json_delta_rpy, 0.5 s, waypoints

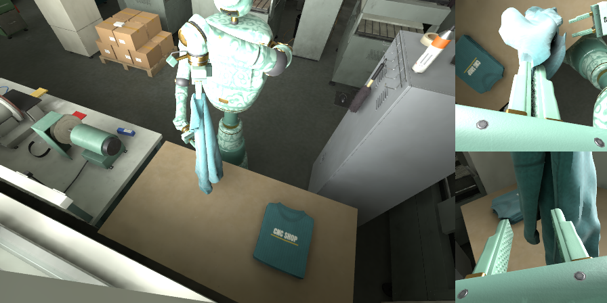R 387 -31 309, 45 89 -12, 89 -45 0, 43. L 483 47 773, 13 -1 -99, -86 -51 -11, 3. Base. Camera 1019 372 1283, -55 -21 -81, -38 92 2

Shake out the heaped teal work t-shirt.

{"right": {"position": {"x": 12.5, "y": 34.2, "z": -4.3}}, "left": {"position": {"x": 0.0, "y": 0.0, "z": 0.4}, "rotation": {"roll": 0.0, "pitch": 0.0, "yaw": -0.1}, "grip": 0.00}}
